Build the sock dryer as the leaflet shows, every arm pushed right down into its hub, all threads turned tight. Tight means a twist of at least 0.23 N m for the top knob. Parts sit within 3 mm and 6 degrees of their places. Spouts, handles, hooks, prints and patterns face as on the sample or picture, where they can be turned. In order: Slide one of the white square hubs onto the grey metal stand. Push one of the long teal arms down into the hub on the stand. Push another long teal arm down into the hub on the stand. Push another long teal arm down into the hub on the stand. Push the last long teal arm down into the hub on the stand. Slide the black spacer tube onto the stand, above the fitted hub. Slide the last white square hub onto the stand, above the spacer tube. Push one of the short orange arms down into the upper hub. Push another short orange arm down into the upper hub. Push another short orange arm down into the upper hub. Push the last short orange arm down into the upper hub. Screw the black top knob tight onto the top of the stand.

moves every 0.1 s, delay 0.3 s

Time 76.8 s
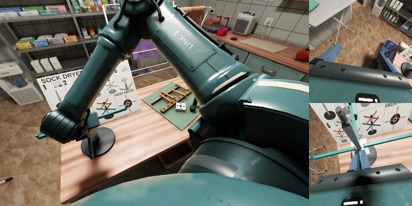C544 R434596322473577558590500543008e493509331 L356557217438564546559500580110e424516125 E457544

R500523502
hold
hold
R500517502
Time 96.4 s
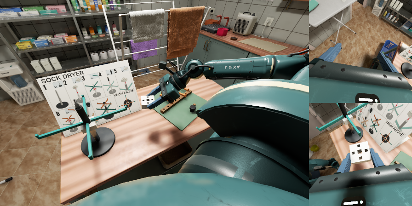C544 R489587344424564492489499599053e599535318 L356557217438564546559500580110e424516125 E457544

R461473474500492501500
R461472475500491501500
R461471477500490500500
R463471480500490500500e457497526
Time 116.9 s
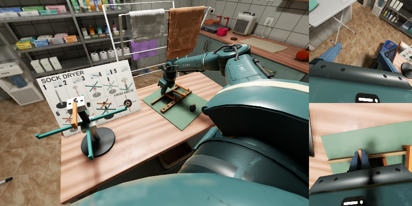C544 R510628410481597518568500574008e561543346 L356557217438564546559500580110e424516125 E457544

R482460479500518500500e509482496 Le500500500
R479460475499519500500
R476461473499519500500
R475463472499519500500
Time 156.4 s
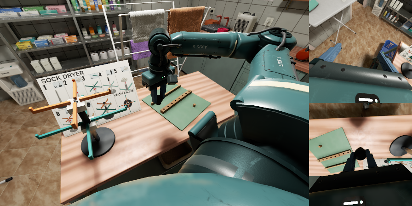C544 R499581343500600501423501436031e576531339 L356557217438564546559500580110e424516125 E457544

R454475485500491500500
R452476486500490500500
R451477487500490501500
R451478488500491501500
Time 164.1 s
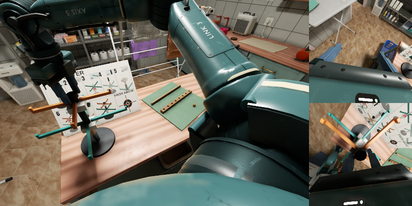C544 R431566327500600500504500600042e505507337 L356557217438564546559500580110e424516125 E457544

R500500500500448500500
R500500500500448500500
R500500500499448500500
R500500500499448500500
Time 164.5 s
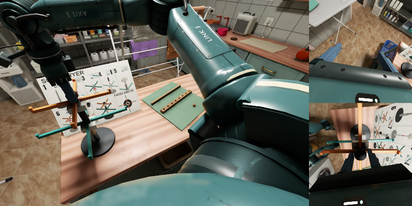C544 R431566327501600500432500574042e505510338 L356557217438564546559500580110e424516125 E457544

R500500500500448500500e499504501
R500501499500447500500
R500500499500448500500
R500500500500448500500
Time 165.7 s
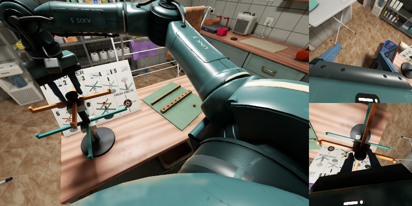C544 R431565327500600500440500420042e505517341 L356557217438564546559500580110e424516125 E457544

R500500500500503500500
R500500500500522500500
R500500500500542500490e500492498
R500500500500550500500
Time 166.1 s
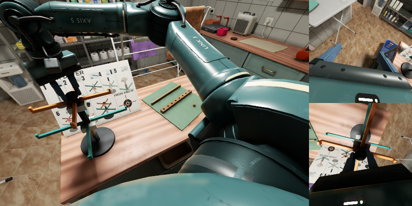C544 R431565327500600500439500421032e505517341 L356557217438564546559500580110e424516125 E457544

R500500500500552500500
R500500500500552500500
R500500500500552500500e500491497
R500500500500552500500
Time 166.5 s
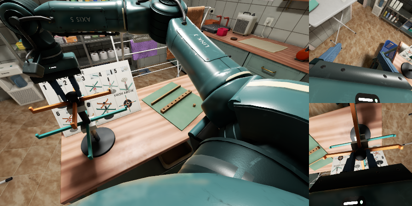C544 R431566327500600500408500461032e505515340 L356557217438564546559500580110e424516125 E457544

R500500500500552500500
R500499500500552500500
R500499500500552500500
R500499500500552500500e500490495
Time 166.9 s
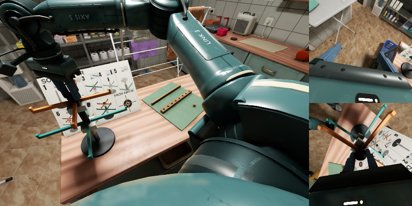C544 R431566327500600500408500538032e505512339 L356557217438564546559500580110e424516125 E457544

R500499500500552500500
R500499500500551500500
R500499500500552500500
R500499500500553500500
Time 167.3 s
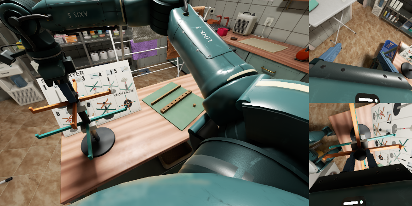C544 R431566327500600500462500593032e505508338 L356557217438564546559500580110e424516125 E457544

R500499500500552500500e499488494
R500499500500552500500
R500499500500552500500
R500499500500552500500
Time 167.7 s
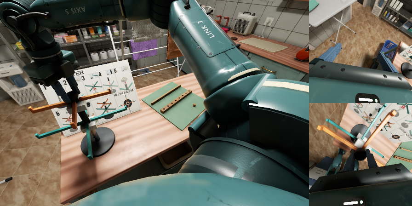C544 R431566327500600500538500592032e505505336 L356557217438564546559500580110e424516125 E457544

R500499500500553500500
R500499500500552500500e498487491
R500499501501552500500
R500499501501552500500
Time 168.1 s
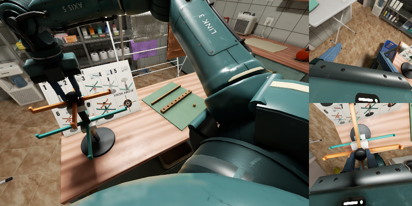C544 R431566327500600499593500537032e505500334 L356557217438564546559500580110e424516125 E457544

R500498501500552500500
R500498501500552500500
R500498500501548500500
R500498500501530500500
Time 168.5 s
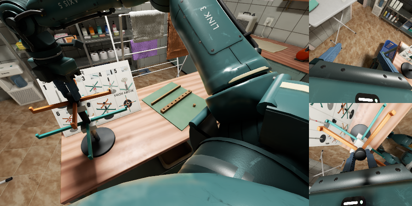C544 R431566327500600499592499460032e504496330 L356557217438564546559500580110e424516125 E457544

R500498500500511500500
hold
hold
hold
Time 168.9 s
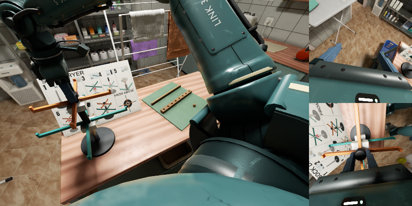C544 R431566327500600499549499413032e504492326 L356557217438564546559500580110e424516125 E457544

hold
R500497500
R500496499
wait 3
R500496499501500500510
hold
hold
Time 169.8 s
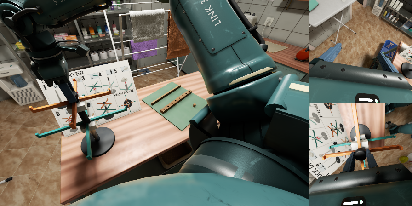C544 R431566327500600499548499412032e504492326 L356557217438564546559500580110e424516125 E457544

R501501500
R501502501499488500500
R501502500499467500500
R501501500500453500500
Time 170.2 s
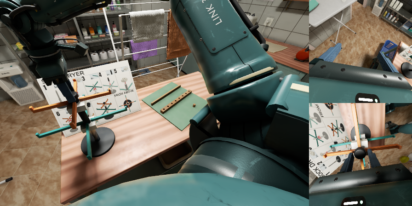C544 R431565327500600500548500412042e503491326 L356558217438564546559500580110e424516125 E457544

R500501500501449499500
R500501500500449499500e501509506
R500500500500449500500
R500500500500449500500
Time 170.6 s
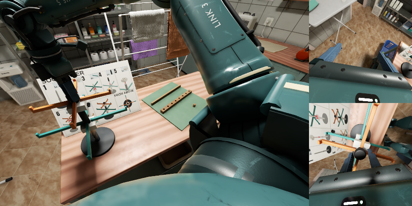C544 R431565327500600500585500448042e505494329 L356557217438564546559500580110e424516125 E457544

R500500500500448500500
R500500500500448500500
R500501499500449500500
R500501500500449499500
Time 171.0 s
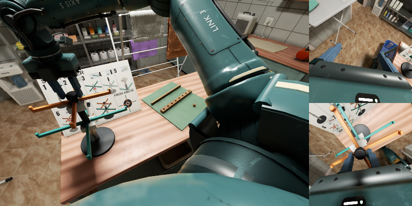C544 R431565327500600500597500523042e505498332 L356557217438564546559500580110e424516125 E457544

R500500500500449499500e500507504
R500500500500448500500
R500500500500448500500
R500500500500448500500
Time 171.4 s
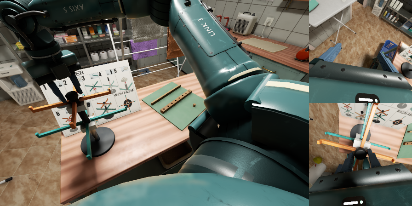C544 R431565327501600500553500585042e505504335 L356557217438564546559500580110e424516125 E457544

R500500500499449500500
R500500500500449499500e499506502
R500500500500449500500
R500500499500449500500
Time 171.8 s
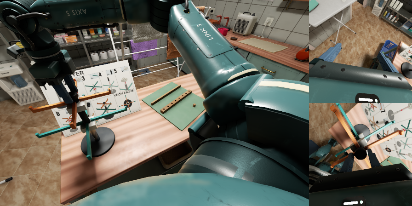C544 R431565327500600500477500597042e505507337 L356557217438564546559500580110e424516125 E457544

R500501500500448500500
R500500500500448500500
R500500500500448499500e499505501
R500500500500448499500
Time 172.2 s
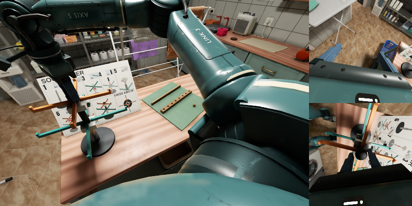C544 R431565327500600500416500554042e505511339 L356557217438564546559500580110e424516125 E457544

R500500499499448500500
R500500500499448500500
R500500500500449500500
R500500500500461500500
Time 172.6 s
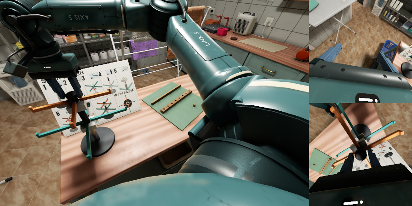C544 R431565327500600500402500478042e505513340 L356557217438564546559500580110e424516125 E457544

R500500500500481500500
R500500500500495500500
hold
hold
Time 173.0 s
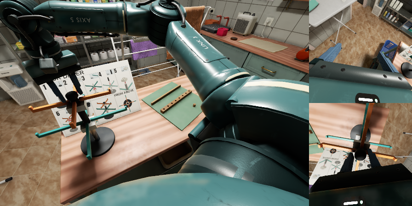C544 R431565327500600500435500424042e505517341 L356557217438564546559500580110e424516125 E457544

hold
R500501500
R500502500e499496499
Re499496499
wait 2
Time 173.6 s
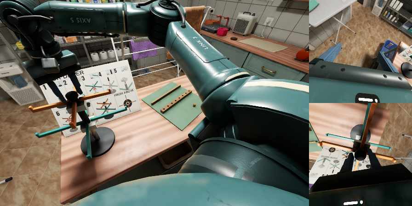C544 R431565327500600500436500423042e505517341 L356557217438564546559500580110e424516125 E457544

R500500500500500500483
hold
hold
hold
hold
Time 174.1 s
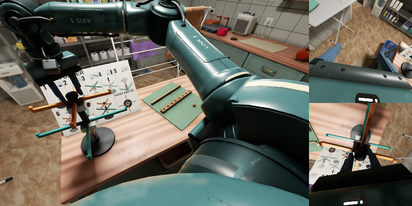C544 R431566327500600500436500423040e505516341 L356557217438564546559500580110e424516125 E457544

hold
R499500500500512500490
R499500500500532500500
R499500500500546500500
R499500500500551500500
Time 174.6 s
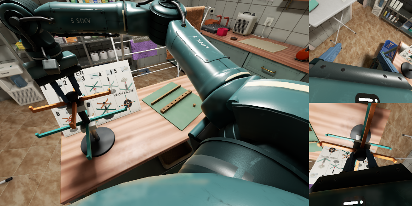C544 R431566327500600500434500425033e505516341 L356557217438564546559500580110e424516125 E457544

R500500500501552500500
R500500500501552500500e501491497
R500500500500552500500
R501500500500552500500
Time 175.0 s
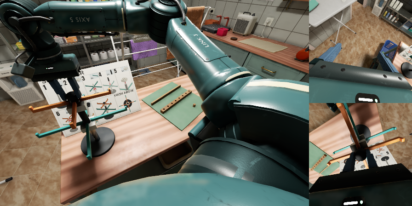C544 R431566327500600499401500483032e505515340 L356557217438564546559500580110e424516125 E457544

R501500500501551500500
R501500500500551500500e500490496
R500500500500551500500
R501500500500552500500
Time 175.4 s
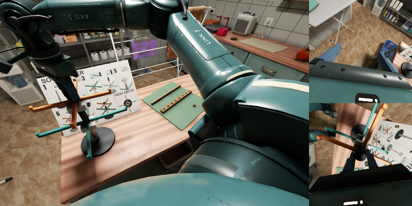C544 R431566327500600500419500558032e505512339 L356557217438564546559500580110e424516125 E457544

R501500500500552500500
R501500500500551499500
R501500499500552500500
R500500499500552500500e499488494
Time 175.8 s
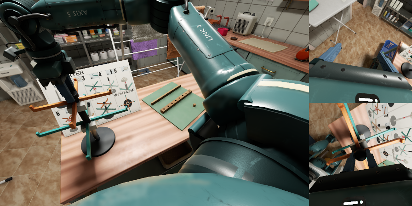C544 R431566327500600500483500598032e506508338 L356557217438564546559500580110e424516125 E457544

R500500499500551500500
R500500499500552500500
R500500499500552500500
R499500499500552500500
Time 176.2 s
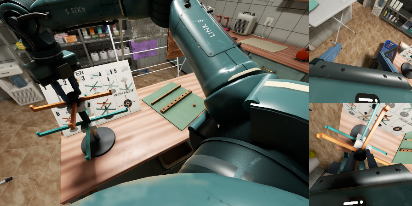C544 R431566327500600500557500582032e506504336 L356557217438564546559500580110e424516125 E457544

R499499499500552500500
R499499499500551500500e498487490
R499499499500551500500
R499499500500552500500
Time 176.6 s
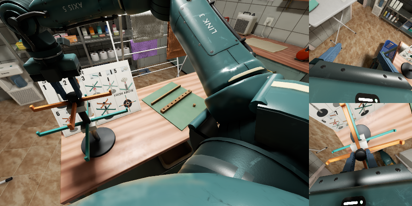C544 R431566327500600500598500518032e505501334 L356557217438564546559500580110e424516125 E457544

R499499500500552500500
R499499501500551500500
R499499501500540500500
R499499501501519500500
